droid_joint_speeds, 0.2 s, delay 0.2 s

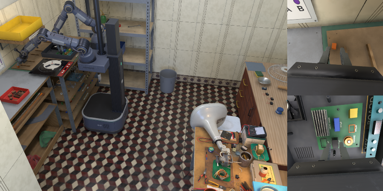R joints -38 57 -33 98 5 37 101, 471 -102 70, 0 -9 -100, -100 -1 0, 25. L joints 5 68 -4 60 -7 13 -18, 759 223 55, 63 -12 -77, -19 -98 0, 29. Torso joints 558. Base. Camera -838 2051 1316, 14 -77 -62, -98 -19 1

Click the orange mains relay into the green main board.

[0.00, 0.00, 0.00, 0.00, 0.00, 0.00, 0.00, 0.78, 0.02, 0.22, 0.03, -0.32, 0.00, 0.10, -0.03, 0.74, 0.000, 0.000, 0.000, 0.00]
